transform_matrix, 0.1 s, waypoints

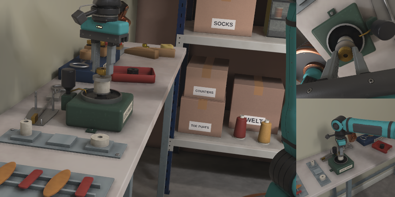R 471 495 136, 0 0 -100, 99 11 0, 29. Camera -197 1373 414, 49 -82 -30, -84 -53 7
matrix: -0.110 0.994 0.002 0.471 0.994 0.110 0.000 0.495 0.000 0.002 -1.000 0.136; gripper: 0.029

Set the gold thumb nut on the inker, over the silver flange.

matrix: 0.458 0.889 0.000 0.471 0.889 -0.458 -0.002 0.495 -0.002 0.001 -1.000 0.136; gripper: 0.019
